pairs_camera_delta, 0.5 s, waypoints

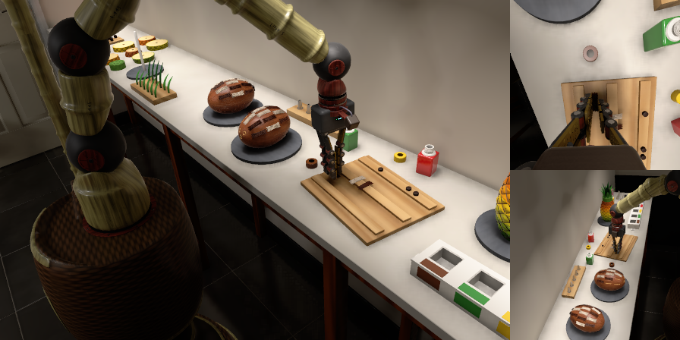R 199 -6 1071, 12 82 56, 90 -33 29, 11. Base. Camera 1510, -11 -83 -55

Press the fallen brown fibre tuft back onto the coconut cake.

position x=-115 y=-108 z=+30 rotation rx=+10.1 ry=+31.0 rz=+1.8 grip=-2 | base forward=+0 left=+0 turn_left=+0.0
